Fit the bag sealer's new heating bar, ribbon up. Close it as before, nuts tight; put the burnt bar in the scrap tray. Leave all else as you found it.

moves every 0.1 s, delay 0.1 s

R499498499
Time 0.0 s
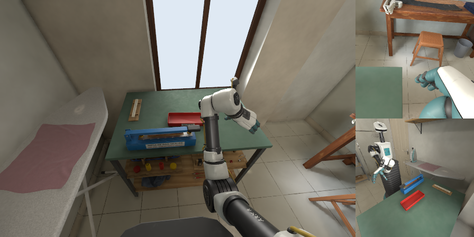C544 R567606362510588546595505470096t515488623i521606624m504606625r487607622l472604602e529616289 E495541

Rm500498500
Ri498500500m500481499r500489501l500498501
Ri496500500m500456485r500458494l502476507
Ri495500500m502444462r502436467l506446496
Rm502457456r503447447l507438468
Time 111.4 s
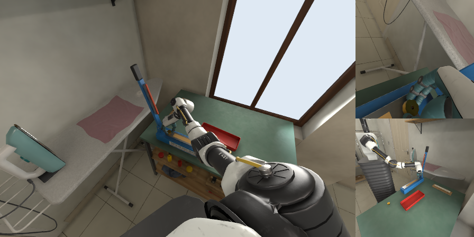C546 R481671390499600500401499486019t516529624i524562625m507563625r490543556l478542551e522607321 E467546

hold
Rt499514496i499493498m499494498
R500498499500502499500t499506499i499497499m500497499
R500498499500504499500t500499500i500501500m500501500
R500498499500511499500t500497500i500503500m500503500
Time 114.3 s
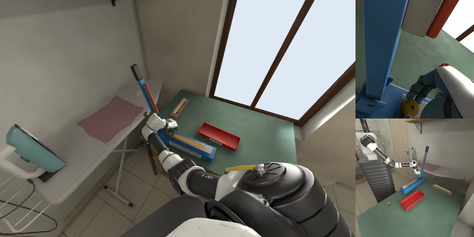C546 R481671390500600500564500577022t515527625i524564626m506565626r490540566l478539559e500618298 E467546

Rt501506499i499498499m500497499
Rt501514497i499496498m500495497r500500497l501500498
Rt502518495i498495497m499493496
R500498498500493500500t501513496i499495498m499494497r500500497l501500497
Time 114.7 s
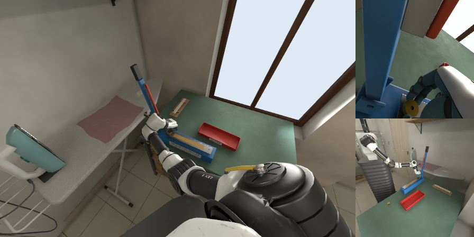C546 R481671390500600500564500577020t515528624i524562626m507564625r490540565l479539558e500618298 E467546

R500498499500484500500t501512497r500500497
R500498499500470500500i499494498r500500497l500500498
R500498499500459500500t500511497r500500497l500500498
R500498499501451500500
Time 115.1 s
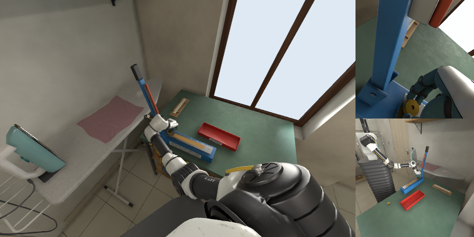C546 R481671390500600500542500591019t516529624i524563625m506564625r490540561l479540555e504621295 E467546

R500498499501449500500t499512497i499493498r500501497l500501498
R500498499500449500500t499514496m500493498l500501498
R500498499500449500500t499516496i499492498r500501497l500501498
R500498499500448500500t499516495m500492497r500501498l500501498
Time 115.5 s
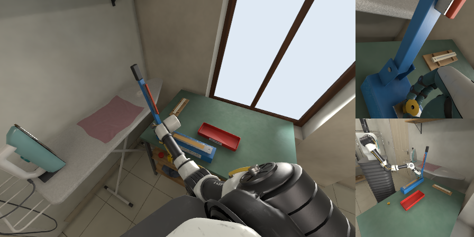C546 R481671390500600500478500597019t516529624i524562625m506563625r490541558l479541553e515626292 E467546

R501498499500449501500
R501498499500448501500r500501499l500501499
R500498499500448501500
R500498500500448500500
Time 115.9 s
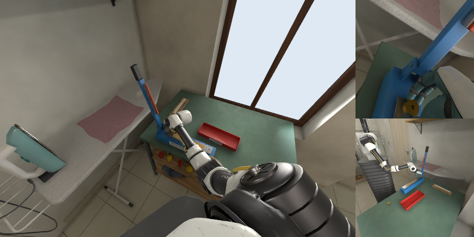C546 R481671390500600501422500563019t516529624i524562625m506563625r490541557l478542551e526624300 E467546

R500498500499448500500i498492497r499502499
R500498500499452500500
R500498500499459500500
R500498500500473500500
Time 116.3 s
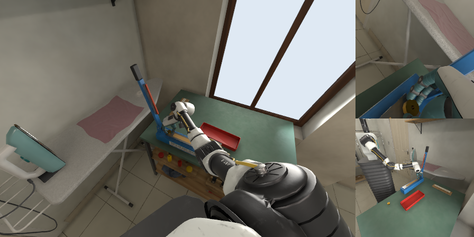C546 R480671390500600500400500503019t516529624i524562625m506563625r490543556l478542551e525614315 E467546

hold
R500498499
R500498499499500500500t497516495
R500498499499500500500
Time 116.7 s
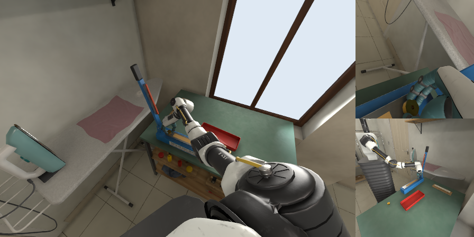C546 R481671390500600501401500486019t516529624i524562625m506563625r490543556l478542551e521607321 E467546

hold
R500498500500501500500t499510498i499495499m500495499
R500498500500503500500t500502500i500499500m500499500
R500498499500507500500t500498500i500502500m500502500
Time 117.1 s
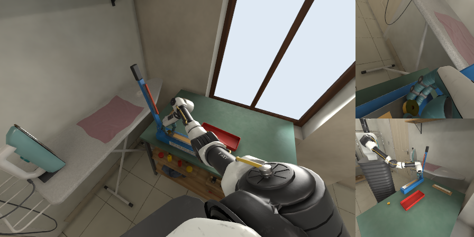C546 R481671390499600500401499486019t516528624i524563625m506563625r490543556l478542551e521607321 E467546

R500498499499515499500t500496500i500504500m500504500
R500498499499526499500t500496500i500504500m500504500
R500499499500540499500t500497500i500503500m500503500
R500499497500550500500t500499500
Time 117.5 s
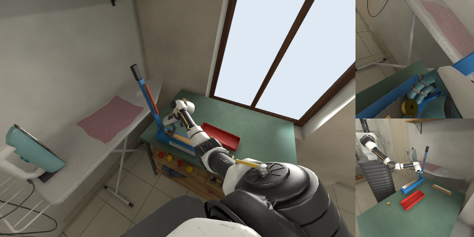C546 R481671390500600500400500510028t516524624i524567625m506568626r490543556l478542551e524612316 E467546

R500498497501555500500i500502500m500502500r500498504l501498502
R499498498501556500500i500502500r500499503l500499503
R498499499501556500500r500498507l501498506
R498499499500556500500r500500504l500500504
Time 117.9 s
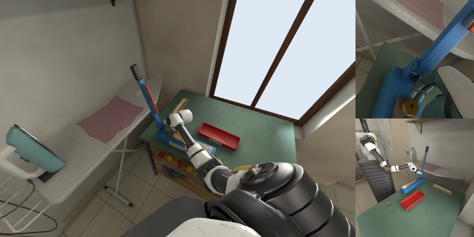C546 R481671390500600500431500572030t516524624i524569625m506570626r490542559l478541553e526623301 E467546

R499498499500556500500r500499503
R500499499500555499500t499500500r500500502l500500502
R500499499500555499500r500500502
R499499499500556499500r500500502
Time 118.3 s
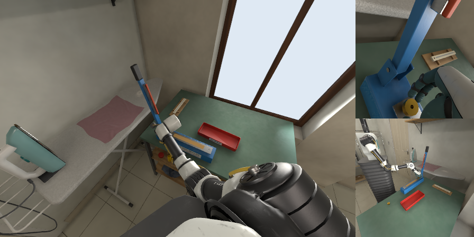C546 R481671390499600500496500600031t515524624i524569625m506570626r490541563l478540557e516626292 E467546

R499498500500554499500r500500502l501500501
R499498500500548498500
R499498499500532498500r500499501
Rr500499501l500499501
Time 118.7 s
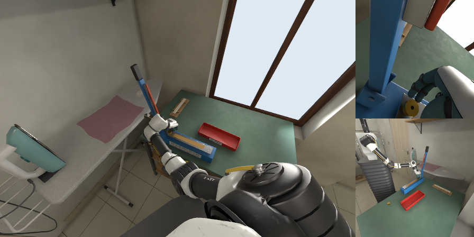C546 R481671390499600500559500581031t515524624i524569625m506570626r490541565l479540559e503620296 E467546

R500498498500504499500
hold
R500498499500500500500
Rt500505500i500495500m500494500
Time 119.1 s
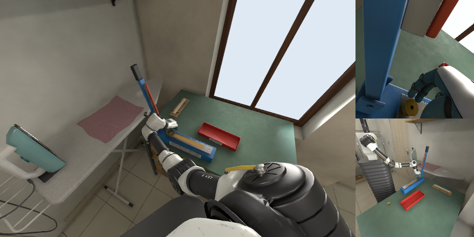C546 R481671390501600500565499576031t515524624i524569625m506570626r490540566l478539560e500618298 E467546

hold
Rt500505500i500495500m500494500
Rt500499500i500495500m500494500
Rt500499500i500495500m500499500
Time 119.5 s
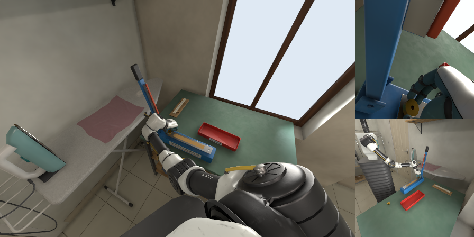C546 R481671390500600500564500577022t515527625i524564625m506565626r490540566l478539560e500618298 E467546

Ri500495500
Rt501508498i499499499m500496498
Rt501514497i499497498m500493497r500500497l501501498
R499498498500497500500t501511498i499498499m500495498
R499498498500489500500t501510498i499496499m500494498r500500497l501501497
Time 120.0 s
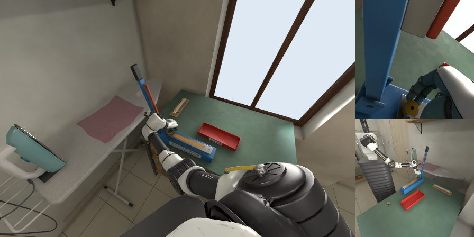C546 R481671390500600500564500577020t515527624i524562625m506563626r490540566l478539559e500618298 E467546

R500498498500478500500t501511497i499495498m500493497r500500497l501500497
R500499499500464500500t500512497i499494498r500500497
R500498499500455500500r500500497l500500498
R500498499500450501500r500500497l500500498
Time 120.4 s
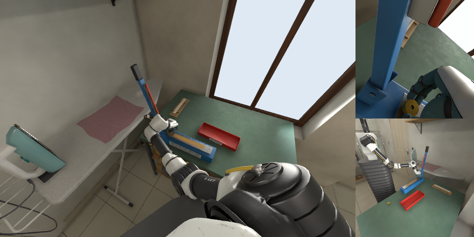C546 R481671390500600500543500590019t516528624i523563625m506563625r490540562l479540556e505622294 E467546

R500498499500448501500t499513496i499493498m499492497l500500498
R500498499501448500500t499515496i499492498m499491497r500501497l500501498
R500498499501448500500t499517495l500501498
R500498499500449500500
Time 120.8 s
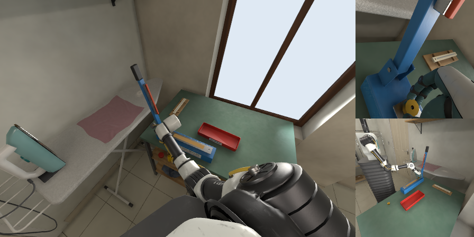C546 R481671390500600500477500597019t516528624i524563625m506563625r490540559l479540553e517626293 E467546

R500498499500449500500r500501499l500501498
R500498499500448500500
R500498499500449501500
R501499499499448501500m500491496r499501499
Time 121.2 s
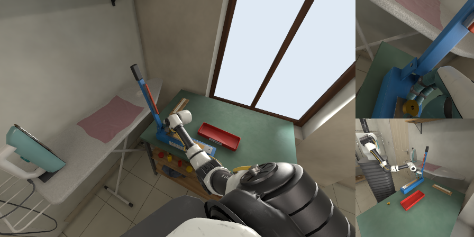C546 R480671390500600501422500562019t516528624i524562625m506563626r490541557l478541551e527623301 E467546

R501498499499451500500
R500498499499456500500
R500498499499466500500
R500498499499480500500
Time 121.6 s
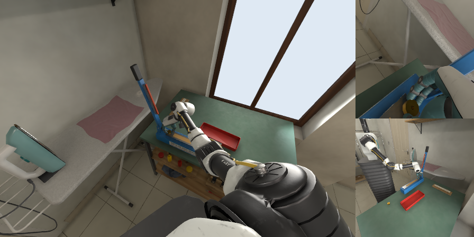C546 R480671390500600500400500503019t516528624i524562625m506563625r490542556l478542551e524612316 E467546

hold
hold
hold
R500498499500502500500t498510497i499495498m500495498r500501500
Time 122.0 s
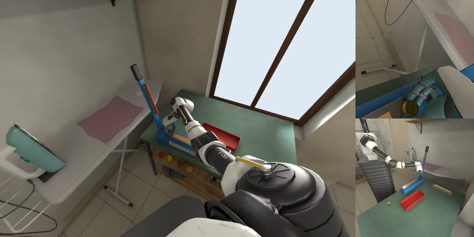C546 R480671390499600500401499486019t516528624i524562625m506563625r490542556l478542551e521607321 E467546

R500498499500505500500t500502500i500499500m500499500r500501500
R501498499500513500500t500498500i500502500m500502500r500499500
R501498499500522499500t500496500i500504500m500504500r500499500
R501499499500536499500t500495500i500507500m500506500r500499501l500499501
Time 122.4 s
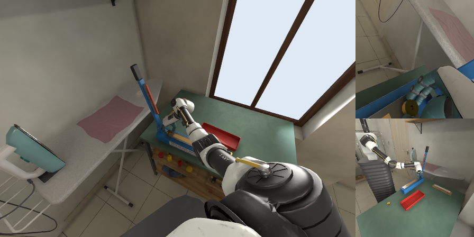C546 R481671390499600500400499496023t516526624i524564625m506565626r490542556l478542551e523609319 E467546

R500499498500548499500t500497500i500506500m500506500r500499504
R499499497500554500500t500499500i499505500m500504500l500499504
R499498498501556500500i500501500m500501500r500499507
R499498499501556500500t499501500l501499506
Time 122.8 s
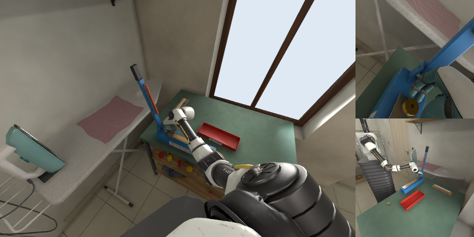C546 R481671390500600499416500554032t516523624i524571625m506571626r490541560l478540553e528620306 E467546

R499498499501556500500r500500504
R499499499500556500500r500500502l501499504
R499499499500555499500r500500502
R499499499500555499500
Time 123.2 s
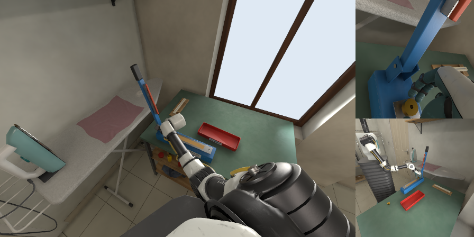C546 R481671390499600500473500596031t515524624i524570625m506570626r490540565l479539558e520626294 E467546

R499499499500557499500l500500501
R499499499500555499500
R499499499500550498500
R499498499500536498500
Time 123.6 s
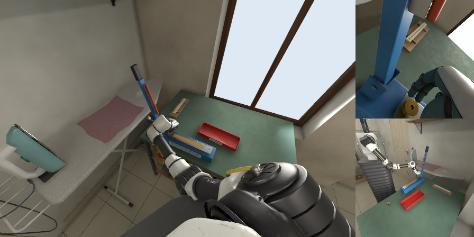C546 R481671390499600500543500590031t515524624i524570625m506570626r490540566l478539560e507623294 E467546

R499498499500520499500
R500498498
hold
hold
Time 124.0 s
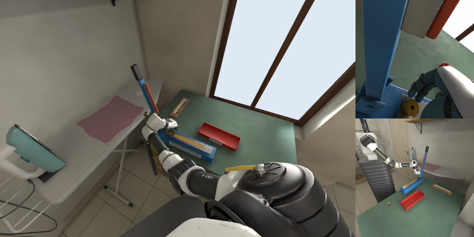C546 R481671390500600500565500576031t515524624i524570625m506570626r490540566l478539560e500618298 E467546

Rt500505500i500495500m500494500
hold
Rt500505500i500495500m500494500
Rt500499500i500495500m500494500
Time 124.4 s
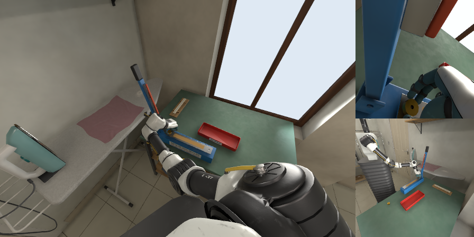C546 R481671390500600500564500577023t515527625i524566625m506565626r490540566l478539560e500618298 E467546

Rt500499500i500495500m500499499
Ri500494500
Rt501507498i499499499m500496498
Rt501513497i499497498m500493498r500500497l501500498
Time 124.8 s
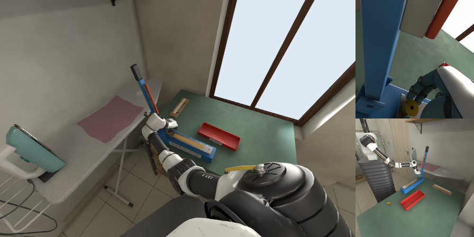C546 R481671390500600500564500577022t515525625i524562626m506564625r490540566l478539560e500618298 E467546

R499499498500498500500
R500498499500491500500t501512497i499495498m500493498r500500497l501500497
R500498499500482500500t501512497r500500497l501500497
R500498499500468500500r500500497
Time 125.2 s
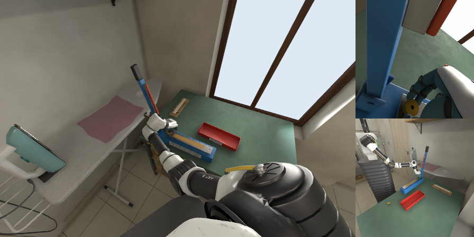C546 R481671390500600500559500581020t515528624i524563625m506563625r490540563l479539557e501619297 E467546

R500498499500457500500r500500497l500500498
R500498499501450500500t500512497m500493497r500500497l500500498
R500499499501449500500t500513497i499494499l500500498
R500499499500449500500t500515496m500492497r500501497l500501498
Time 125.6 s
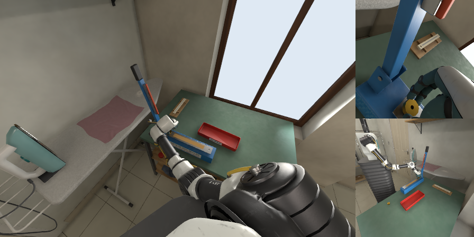C546 R481671390500600500508500600020t516528624i524563625m506563625r490540560l479539554e510624292 E467546

R500498499500449500500t500517495i499493498m499491496l500501498
R500499499500449501500i499492498
R500499499500448501500t499517495r500501499l500501499
R500498499500448500500i499493498l500501499
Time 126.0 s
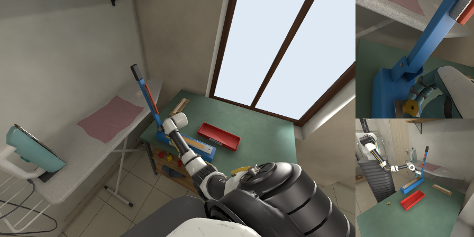C546 R481671390500600500444499583019t516528624i524562625m506562625r490541557l478540552e522625295 E467546

R500499499500448500500
R500499499499448500500r500501499l500501499
R500498499499449500500
R500498499499454500500
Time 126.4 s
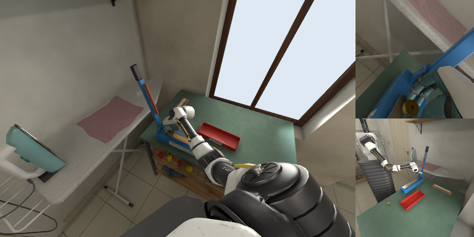C546 R480671390500600500404500529019t516528624i524562625m505562625r490542556l478542551e527619308 E467546

R501498499500462500500
R500498499500477500500
R500498499499490500500
hold
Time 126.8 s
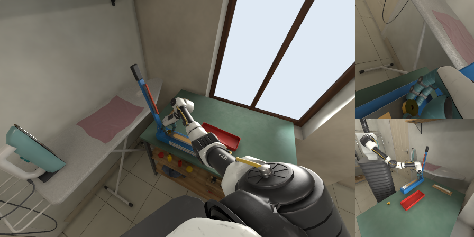C546 R481671390499600500401499487019t516528624i524562625m506562625r490542556l478542551e522608320 E467546

Rt498517495r499501500
R500499499500500499500
hold
hold
R500498499500500500500
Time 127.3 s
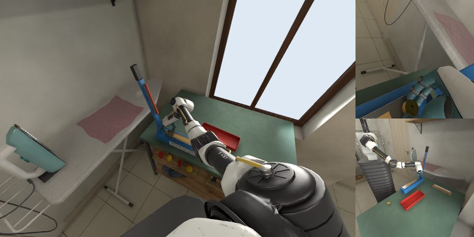C546 R480671390499600500401499486019t516528624i524562625m506562625r490543556l478542551e521607321 E467546

Rt497517495
hold
hold
R500498499500502499500t498510497i499496499m500495498
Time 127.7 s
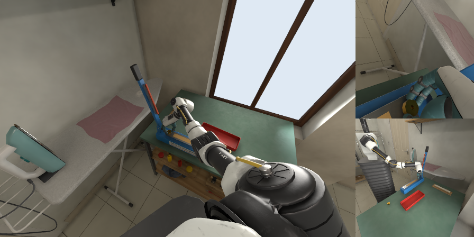C546 R480671390499600500401499485019t515528624i524562625m506562625r490543556l478542551e521607321 E467546

R500498499499505499500t500502500i500499500m500499500
R500498499499513499500t500498500i500502500m500502500
R501498499499522499500t501496500i500504500m500504500
R501499499500537499500t500496500i500505500m500505500
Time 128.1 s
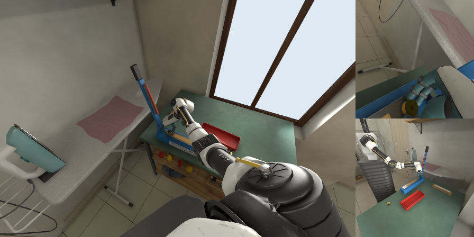C546 R480671390499600500400499496023t515526625i524564626m506564625r490543556l478542551e523609319 E467546

R501499498500548500500
R500499497500555500500t500499500i500502500m500502500
R499498498501555500500i500502500m500501500r500499502l500499503
R498499498501556500500m500501500r500498506
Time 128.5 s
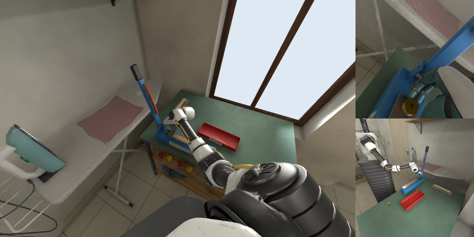C546 R481671390499600499416500554030t515523624i524568626m506568625r490543556l478542551e528620306 E467546

R498499499501556499500r500499505l501498506
R499499499500556499500m501501500l501499503
R499499499500555499500r500500502
R500499499500556499500r500500502l500500502
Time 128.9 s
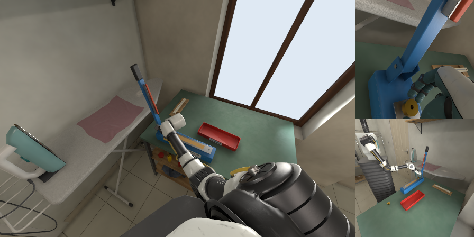C546 R481671390499600500473500596031t515523624i524569626m506569625r490541562l478540556e520626294 E467546

R500499499500557499500
R499498499500555499500r500500502
R499499499500550499500r500500502l500500502
R499498499500537498500
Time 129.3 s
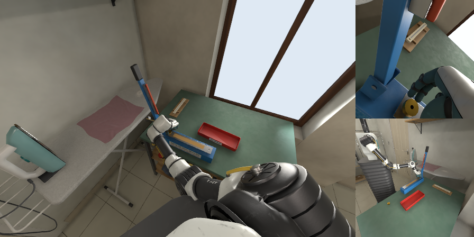C546 R481671390499600500543500590031t515523624i524570626m507570625r490541564l478540558e507623293 E467546

R500498499500520498500r500499501l501500501
Rr500499501l501499501
hold
hold
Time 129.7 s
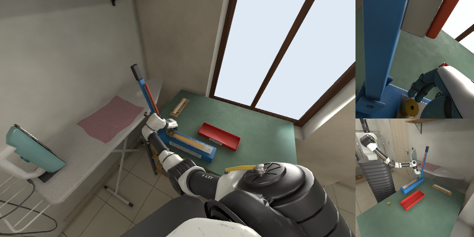C546 R481671390500600501564499577031t515523624i524570626m507570625r490540566l479539559e500618298 E467546

Rt500505500i500494500m500495500
hold
R499498498t500505500i499494500m500495500
R499498498t499500500i499494500m500494500
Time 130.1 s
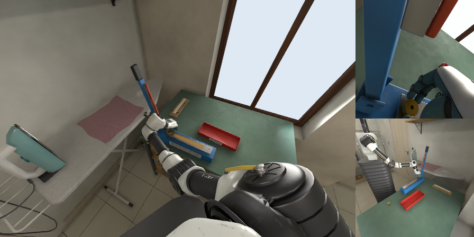C546 R481671390501600500564499577023t515526625i524565626m507566625r490540566l479539560e500618298 E467546

Ri500496500m500494500
Rt500505499i500497499m500498499
Rt501513497i499495498m499496497r500500498l500501498
Rt502519495i498492497m499494496r500500497l501500497
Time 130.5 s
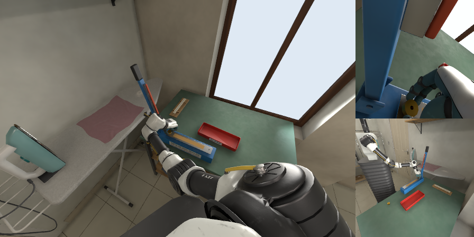C546 R481671390501600501564499577021t515526625i524563626m507564626r490540566l479539560e500618298 E467546

R499498498500499500500m499492497
R500498499500492500500t501517495i498490497m500491497r500500497l501501497
R500498499500482501500r500500497l501500497
R500498499500468501500
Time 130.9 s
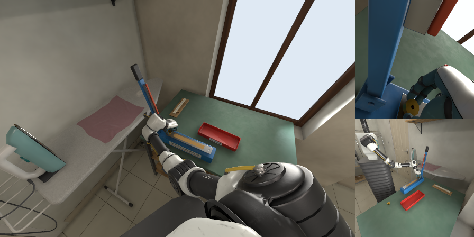C546 R481671390501600500559499580019t516529624i523563626m506564625r490540562l479540556e501619297 E467546

R500498499500457500500i499490497r500501497l500500498
R500498499500450500500
R500498498500449500500r500501497l500500498
R500498499500448500500
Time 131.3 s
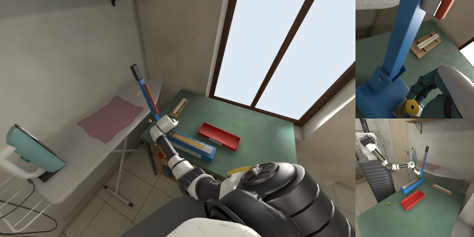C546 R481671390500600500508500600019t516529624i524563626m506564625r490541559l479540554e509624292 E467546

R500499499501448500500r500501498l500501498
R500498499500448501500
R500498498500449501500
R500498499499448500500r500501499l500501499
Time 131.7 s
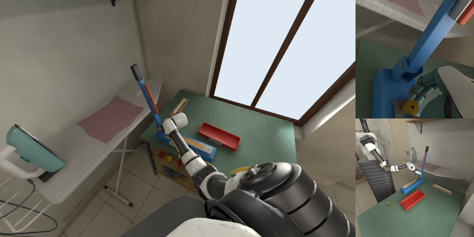C546 R481671390500600500444500583019t516529624i524562626m506563625r490542557l478541552e522625295 E467546

R500499499500448500500
R500499499500448500500
R500498498499450500500
R500498499499454500500
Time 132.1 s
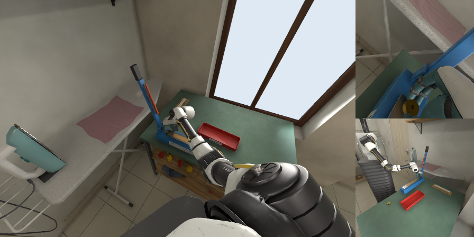C546 R480671390500600501404500529019t516529624i524562626m506563625r490542556l478541551e528619307 E467546

R500498499499462500500
R500498498500476501500
R500498498
hold
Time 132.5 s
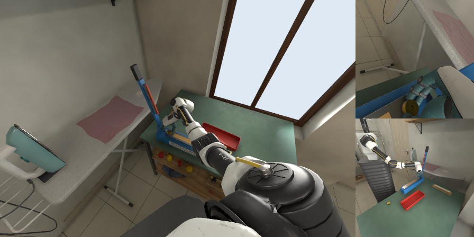C546 R481671390499600500401499486019t516528624i524562626m506563625r490542556l478541551e522608320 E467546

hold
R500498498499502499500t499513497i499493498m500494498
R500498498499505499500t500504499i500498499m500498499
R500498498500513500500t500499500i500501500m500501500
R500498498501522500500t501497500i500504500m500503500
